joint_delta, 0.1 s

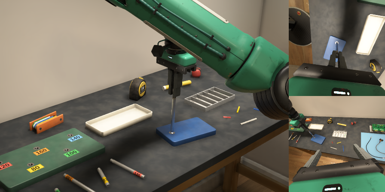R joints 71 31 -44 125 -109 86 26, 522 -29 323, 45 61 -65, 82 -58 2, 110. L joints -30 126 18 118 -68 63 161, 482 385 151, 0 0 -100, 83 55 0, 8. Torso joints 567. Camera -741 662 698, 90 -14 -41, -14 -99 3

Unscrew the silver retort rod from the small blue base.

L501496504501500506466511
